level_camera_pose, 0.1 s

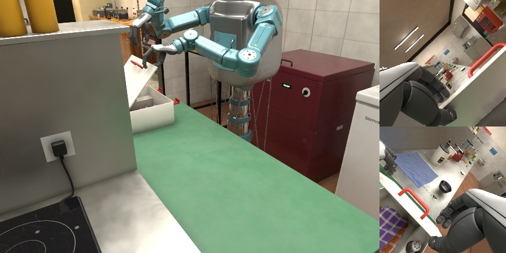R -242 245 1447, -2 100 -2, -80 -3 -60, 26, tips 15 26 124, 21 67 125, 4 68 125. L -186 318 1265, -53 82 -24, 74 58 34, 24, tips 15 -27 125, 21 -66 126, 4 -66 126. Base. Camera 601, -1 44 90, 100 3 0
R440561612498600498420497440026t500500500i500500500m500500500 L453579566447582476574558534024t500500500i500500500m500500500 B500500500

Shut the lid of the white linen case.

R438561604500600500418500443023t500499500i500499500m500499500 L453579566447582476574558534022t501498499i500499500
